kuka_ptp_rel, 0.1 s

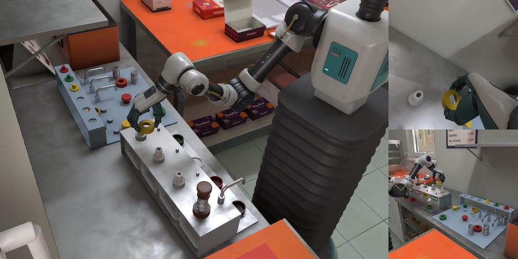R joints 25 16 106 1 -96 23, 518 -350 999, 0 0 -100, 91 -41 0, 42, tips 15 19 124, 24 75 125, 6 77 125, -10 42 56, -22 42 51. Torso joints 395. Base. Camera 1085 408 1834, -54 -52 -67, -74 67 7

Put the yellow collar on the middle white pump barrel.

PTP_REL {A1 0.45, A2 -3.25, A3 0.00, A4 -1.31, A5 -0.02, A6 -3.52}
GRIP(27.2)
